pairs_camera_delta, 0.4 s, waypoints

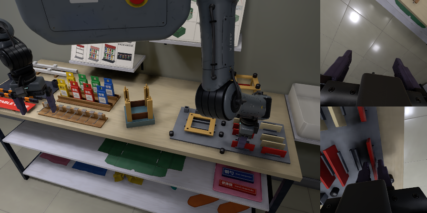R 353 158 983, 1 79 61, -29 59 -76, 20. L -441 10 822, 1 79 61, 99 -8 9, 94. Base. Camera 1555, -1 -79 -61

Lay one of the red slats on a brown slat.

R: position x=+0 y=+0 z=+0 grip=-20 | L: position x=+0 y=+0 z=+0 | base forward=+0 left=+0 turn_left=+0.0
